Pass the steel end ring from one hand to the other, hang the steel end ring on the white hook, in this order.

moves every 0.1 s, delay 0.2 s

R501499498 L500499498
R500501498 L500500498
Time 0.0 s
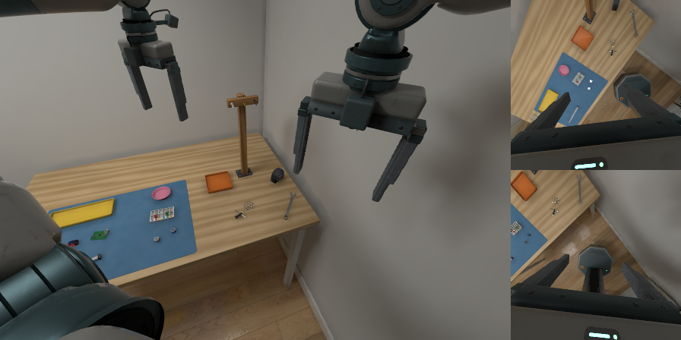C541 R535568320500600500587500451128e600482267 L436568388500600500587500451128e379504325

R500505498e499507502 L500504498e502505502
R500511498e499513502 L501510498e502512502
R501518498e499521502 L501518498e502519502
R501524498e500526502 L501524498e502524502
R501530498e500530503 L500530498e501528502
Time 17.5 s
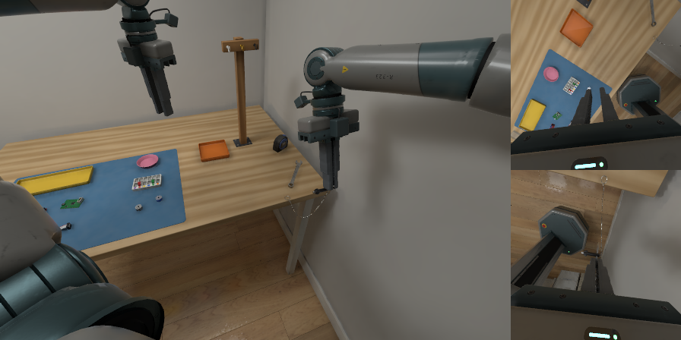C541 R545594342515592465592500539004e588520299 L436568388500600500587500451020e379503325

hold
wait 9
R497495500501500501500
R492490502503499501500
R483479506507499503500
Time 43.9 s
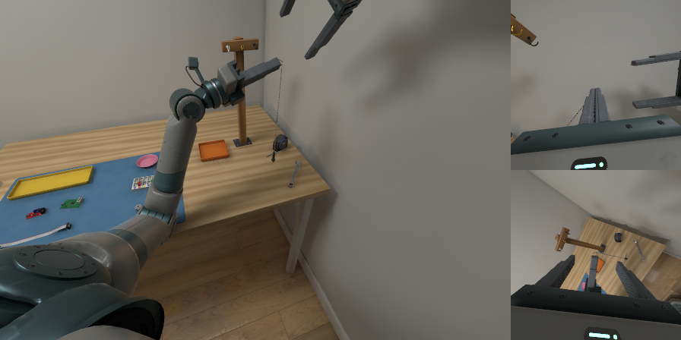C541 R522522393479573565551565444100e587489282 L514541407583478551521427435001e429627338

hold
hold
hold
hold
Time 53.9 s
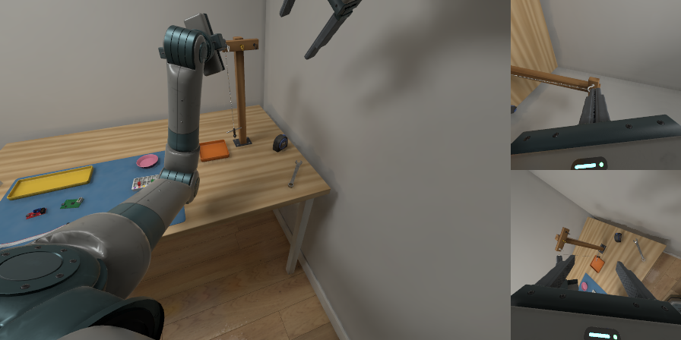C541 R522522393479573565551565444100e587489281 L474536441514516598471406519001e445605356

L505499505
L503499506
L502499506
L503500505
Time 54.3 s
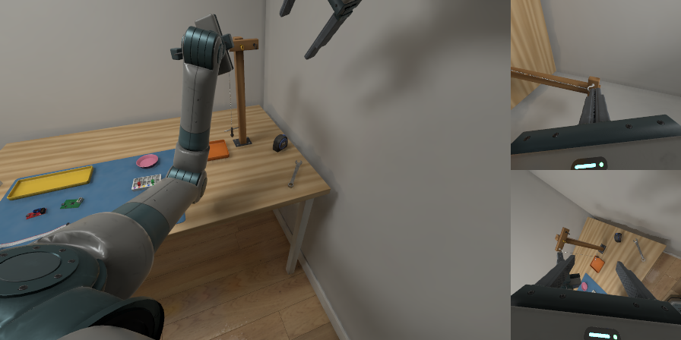C541 R522522393479573565551565444100e587489281 L476536444507515599470406516001e451605356

L503501503
L503502500
L502504498
L502505497
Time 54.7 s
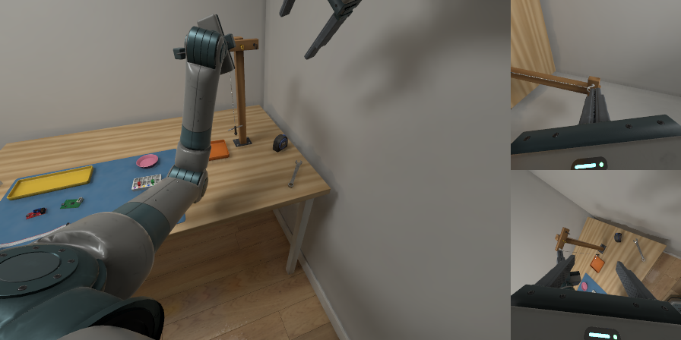C541 R522522393479573565551565444100e587489281 L477537446507515599470406516001e451605356

L501506497
L501506497
L501506497
L501504498
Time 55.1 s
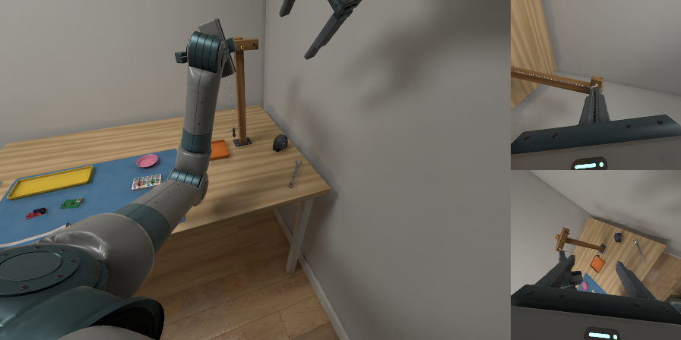C541 R522522393479573565551565444100e587489281 L477539446507515599470406516001e451607355

hold
hold
hold
hold
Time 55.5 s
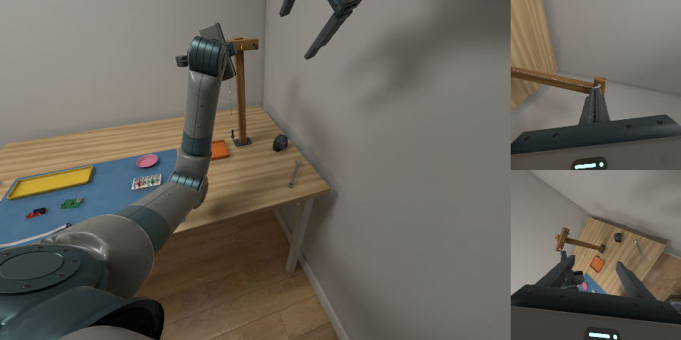C541 R522522393479573565551565444100e587489282 L477541446507515599470406516001e451608354

hold
L500498498
hold
hold
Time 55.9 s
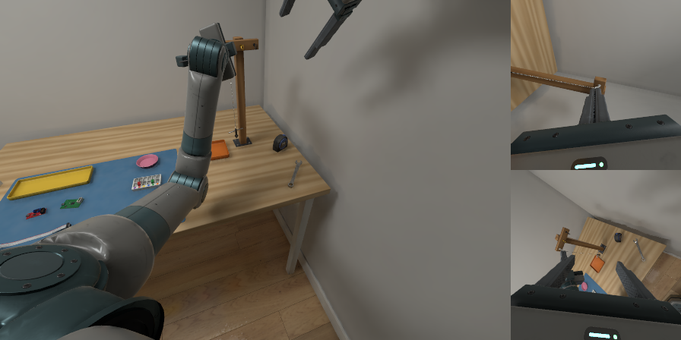C541 R522522393479573565551565444100e587489282 L477541446507515599470406516001e451608354

hold
hold
hold
hold
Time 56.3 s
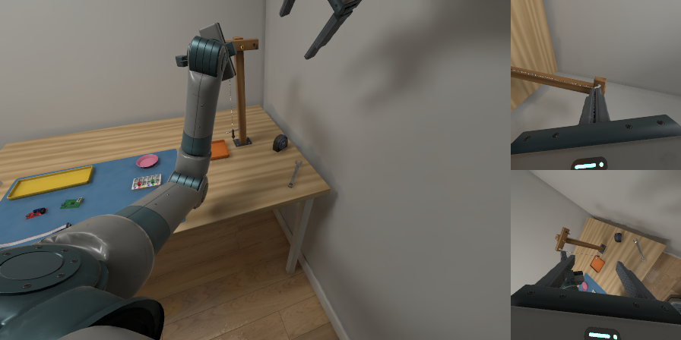C541 R522522393479573565551565444100e587489282 L477541446507515599470406516001e451608354

hold
hold
hold
hold
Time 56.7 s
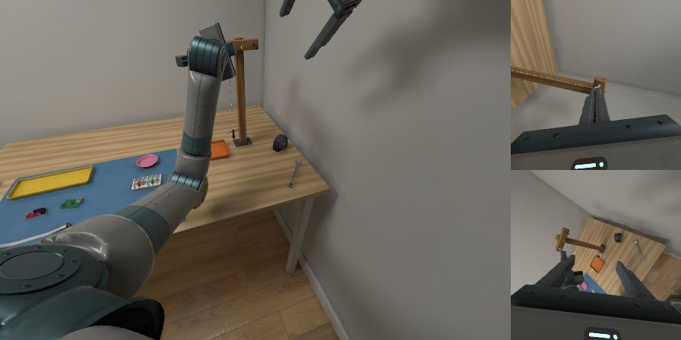C541 R522522393479573565551565444100e587489282 L477541446507515599470406516001e451608354

hold
hold
hold
hold
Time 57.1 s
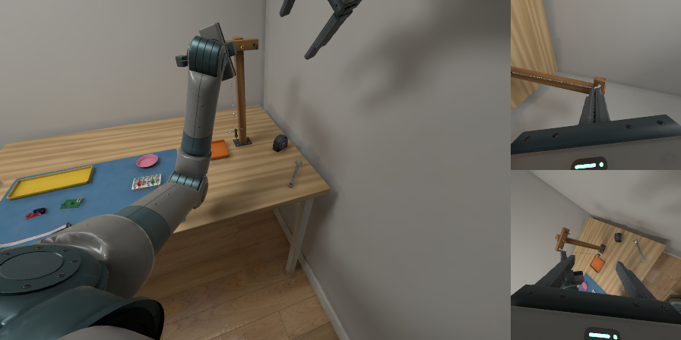C541 R522522393479573565551565444100e587489282 L477541446507515599470406516001e451608354

hold
hold
hold
hold
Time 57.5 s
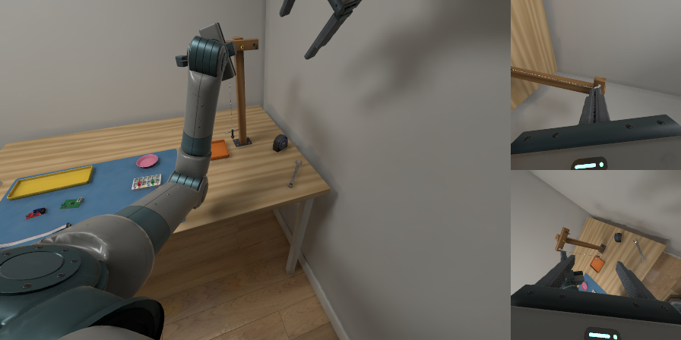C541 R522522393479573565551565444100e587489282 L477541446507515599470406516001e451608354

hold
hold
hold
hold
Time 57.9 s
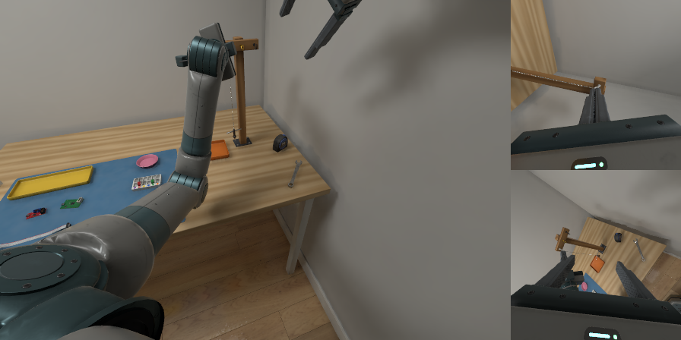C541 R522522393479573565551565444100e587489282 L477541446507515599470406516001e451608354

hold
hold
hold
hold
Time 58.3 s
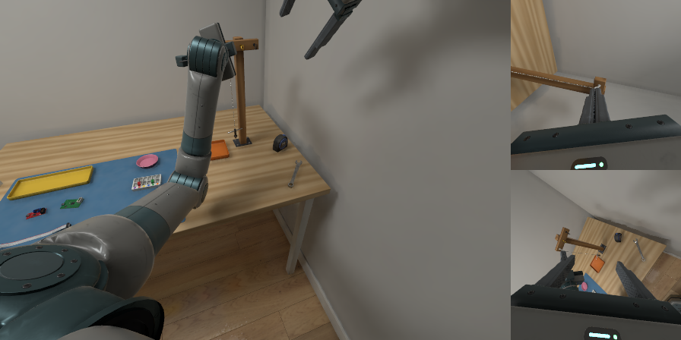C541 R522522393479573565551565444100e587489282 L477541446507515599470406516001e451608354

hold
hold
hold
hold
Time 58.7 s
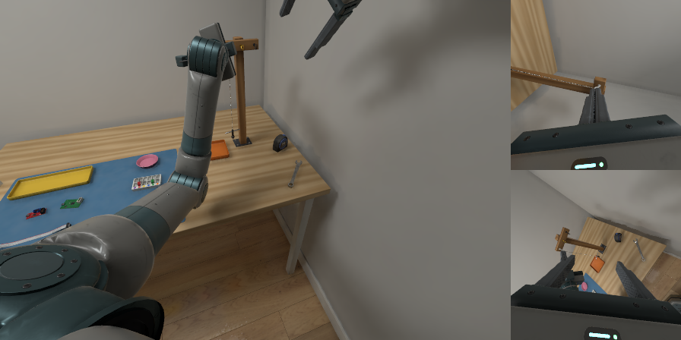C541 R522522393479573565551565444100e587489282 L477541446507515599470406516001e451608354

hold
hold
hold
hold
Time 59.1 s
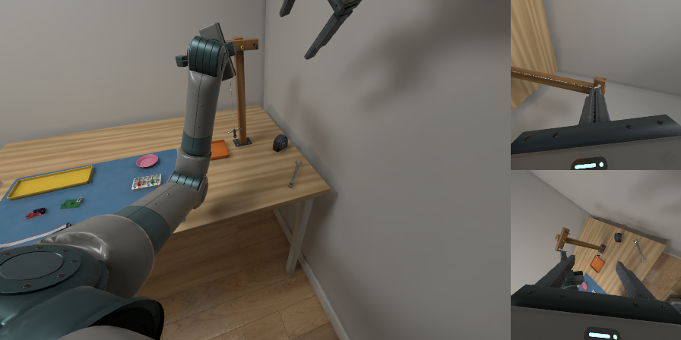C541 R522522393479573565551565444100e587489282 L477541446507515599470406516001e451608354

hold
hold
hold
hold
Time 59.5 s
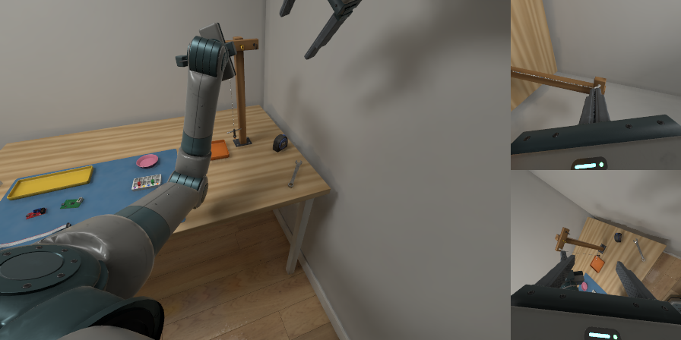C541 R522522393479573565551565444100e587489282 L477541446507515599470406516001e451608354

hold
hold
hold
hold
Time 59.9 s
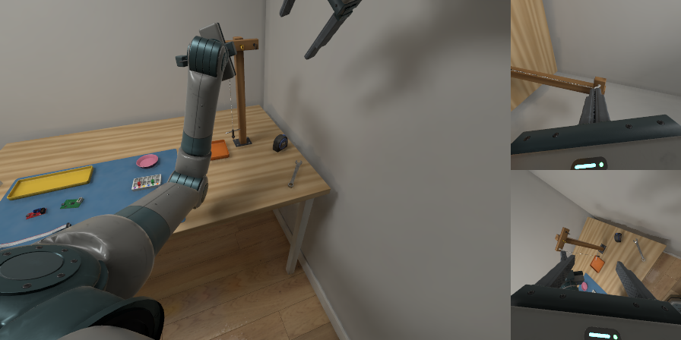C541 R522522393479573565551565444100e587489282 L477541446507515599470406516001e451608354

hold
hold
hold
hold
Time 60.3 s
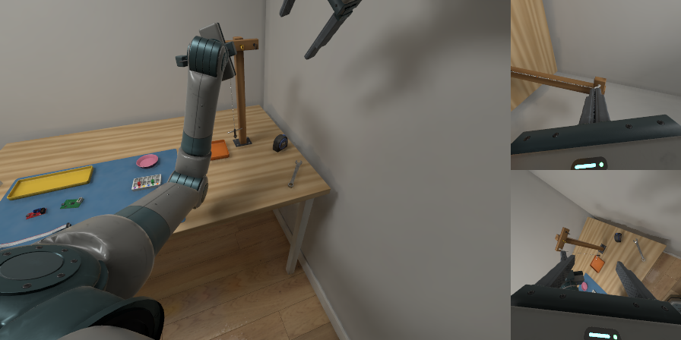C541 R522522393479573565551565444100e587489282 L477541446507515599470406516001e451608354

L501498498500500500529
hold
hold
hold
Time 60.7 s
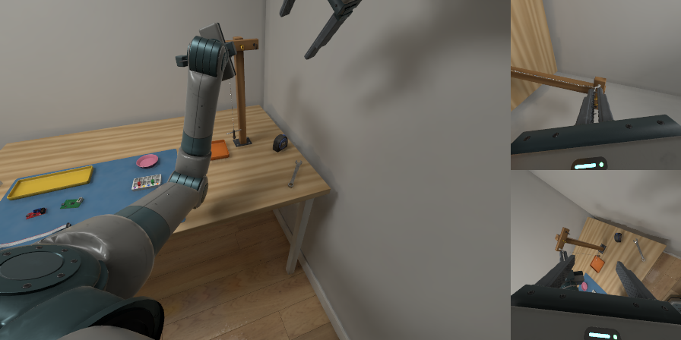C541 R522522393479573565551565444100e587489282 L477541446507515599470406516030e451608354

L500499497500500500530
L500498493
L500497485e497502499
L502496473
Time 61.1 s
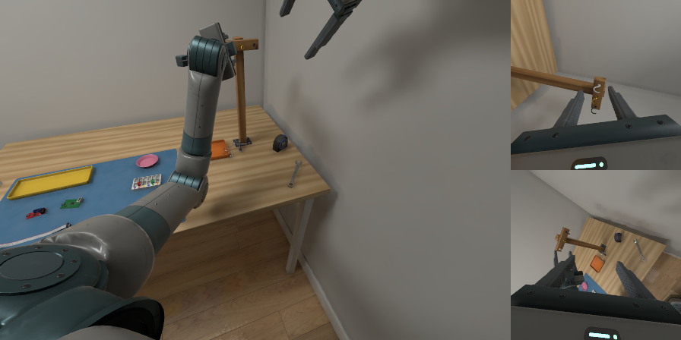C541 R522522393479573565551565444100e587489282 L477541446507515599470406517060e451608354

L504495463
L507495457
L508496458
L507497466e506503498
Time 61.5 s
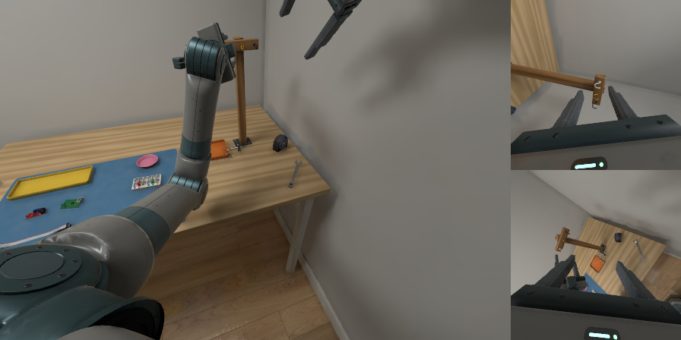C541 R522522393479573565551565444100e587489281 L478540437507515599470406516060e451609354

L505498477
R500499498 L502498487
hold
hold
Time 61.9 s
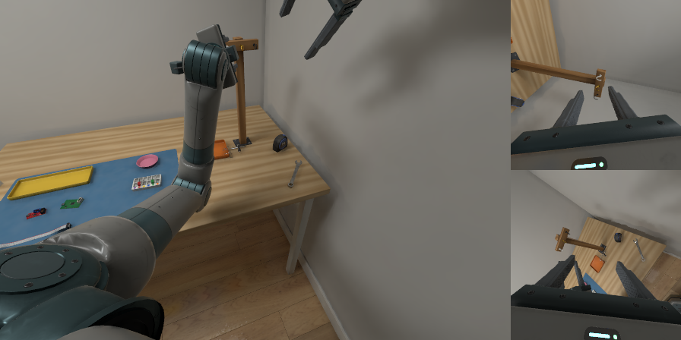C541 R522522393479573565551565444100e587489282 L480539426507515599470406516060e453610353

hold
L501502499499501502472
R500498496 L502506500498502504500
R500498495 L502514503497505507500
R500497493 L502521505495507509500
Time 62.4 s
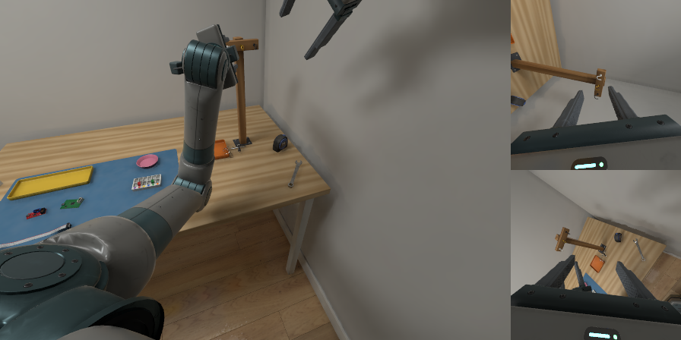C541 R522522393479573565551565444100e587489282 L480539426507515599470406517049e453610353

R500497491 L502529506493510513500e476506496
R500497489 L503534507491512515500e472505497
R500496487 L503538508490513517500e470503497
R500496484 L503540508490514517500e472503496
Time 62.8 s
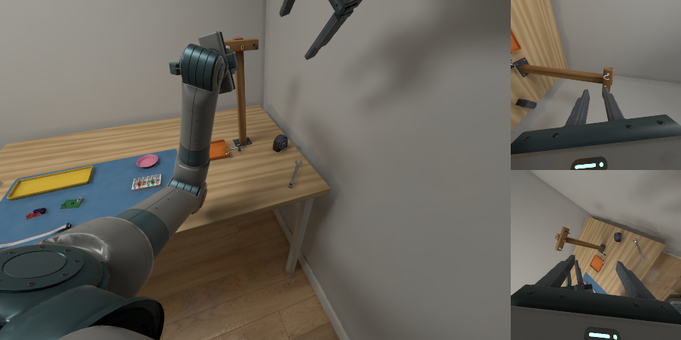C541 R522522391479573565551565444100e588488280 L481547428513523596483405525032e446612352

R500495482 L503540508490514517500e474501496
R500495480 L503540508490514517500e475500497
R500494479 L503540508490514518500
R500494477 L502540508490514518500
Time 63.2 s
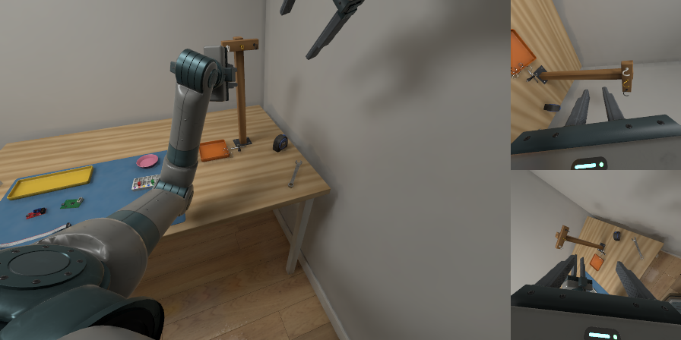C541 R522521386479573565551565444100e591485277 L482561432522537590507407537032e437613351

R500493475 L501540507490514518500
R499493474e507490486 L501540507490513517500
R499493473 L501540507490513517500
R499493473 L501540507490513517500
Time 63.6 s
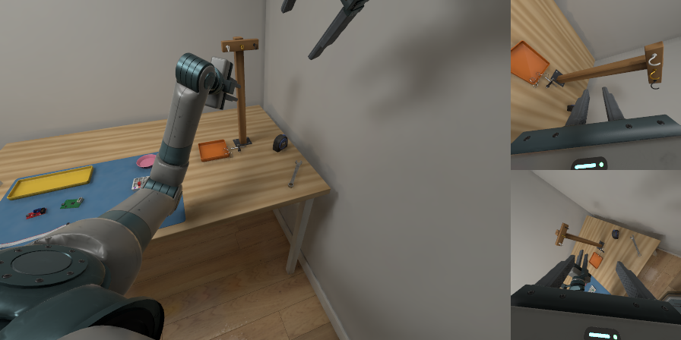C541 R522519380479572566551565444100e593483273 L482573435525550582529415543032e432612351

R499494473 L501540507490514517500
R500493474 L500539507490514517500
R500493474 L500539507490514517500
R500493473 L499539507490513518500
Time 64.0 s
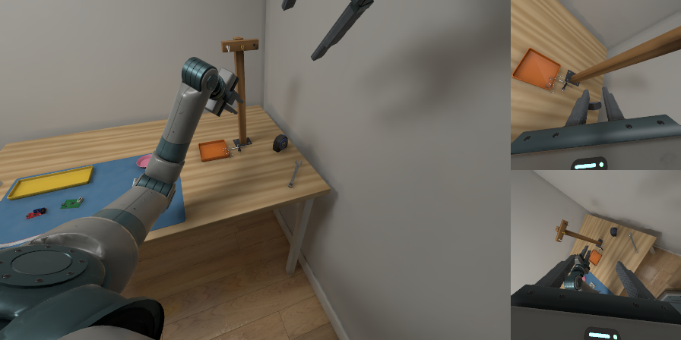C541 R521517372479572566551566444100e596479268 L483587438526565572552428546032e428609351

R500493473 L499538507490513518500
R499493474 L499539507490513518500
R500494477 L499538507490513517500
R499495479 L499538507490514517500
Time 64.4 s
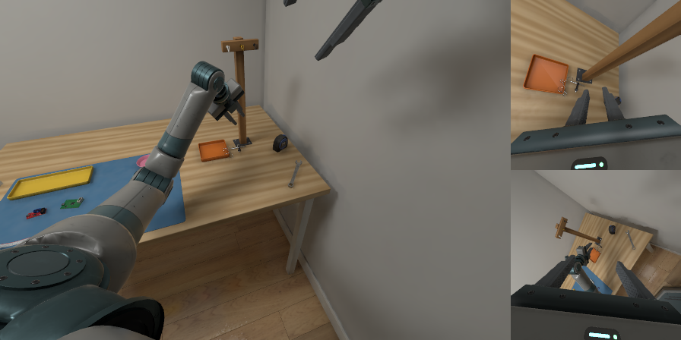C541 R521515362479572566551566444100e599476261 L482603441521579558574449543032e427605354

R500495481e503495489 L499538507490514517500
R500495482 L499538507490514517500
R500496484 L498538507491513517500
R500496486 L497536507491513517500
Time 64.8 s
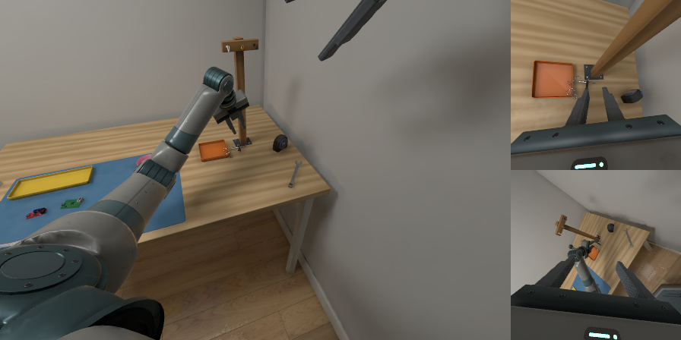C541 R521513356479572566551565444100e600474257 L482616444512588545589470535032e430601357

R500497489 L497532506492512516500
R500497491 L498528505493510514500
R500498493 L499520503495507510500
R500498494 L499513502497505507500
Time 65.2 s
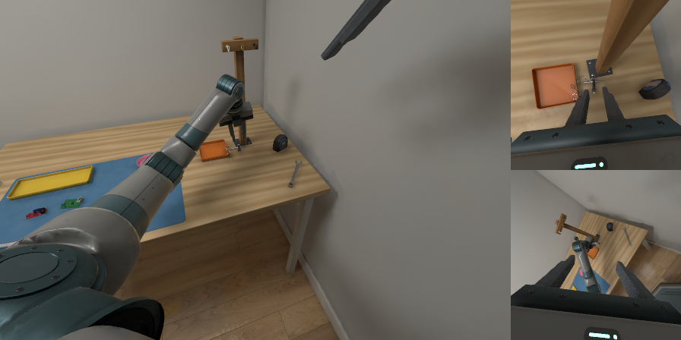C541 R521512352479573565551565444100e601472254 L481629447500594534597491523032e436597359

hold
L500502499
hold
hold
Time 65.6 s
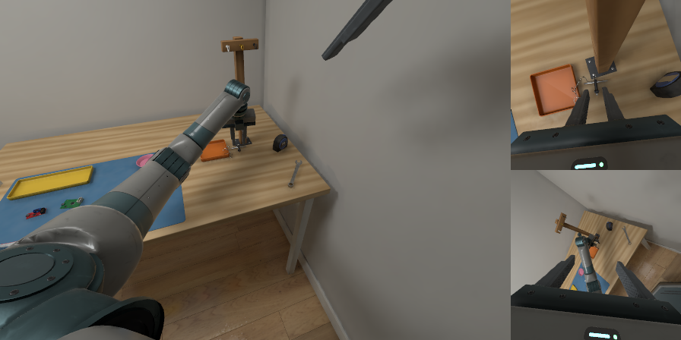C541 R520512351479573565551565444100e601472254 L480633448495595531598500517032e438596360

hold
L500502500500500500496
L500506501
L500514502
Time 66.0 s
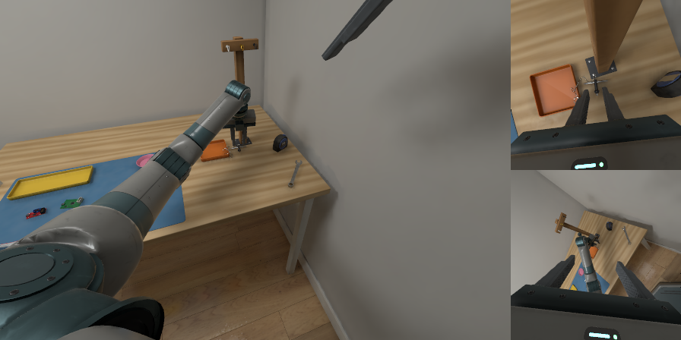C541 R520512351479573565551565444100e601472254 L481634448494595531598500517032e439596360

L500519503
L500522503
L500520501
L500515500
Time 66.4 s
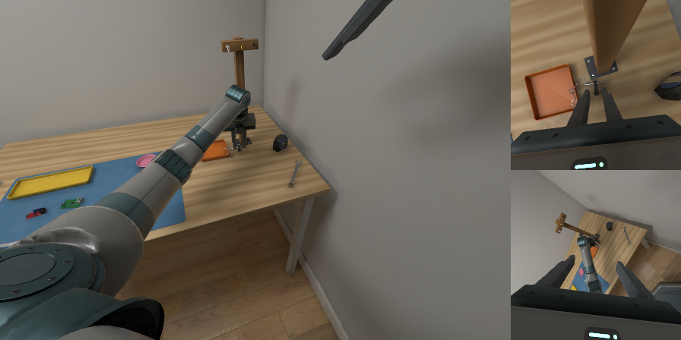C541 R520512351479573565551565444100e601472254 L480640449494595530598500517028e440598359

L500509499
L500504499
hold
hold
